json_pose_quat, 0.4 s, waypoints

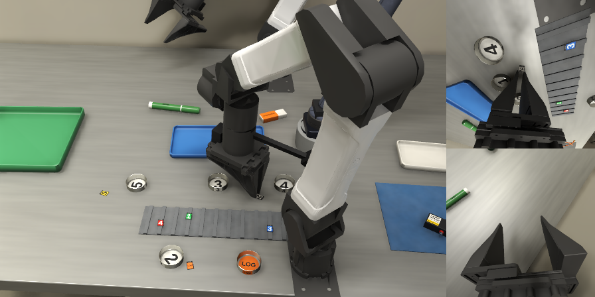R 366 -302 120, 60 20 -77, 66 -67 34, 75. L 144 150 12, 3 -2 -100, 56 83 0, 10. Camera 205 731 617, 0 -76 -65, -100 0 0
{"right": {"position": [0.366, -0.302, 0.120], "rotation": [0.042, 0.850, 0.403, 0.336], "gripper": 0.075}, "left": {"position": [0.144, 0.150, 0.012], "rotation": [0.019, 0.293, 0.956, -0.006], "gripper": 0.010}}

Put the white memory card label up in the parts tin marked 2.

{"left": {"position": [0.147, 0.155, 0.039], "rotation": [0.081, 0.277, 0.956, -0.055], "gripper": 0.007}}
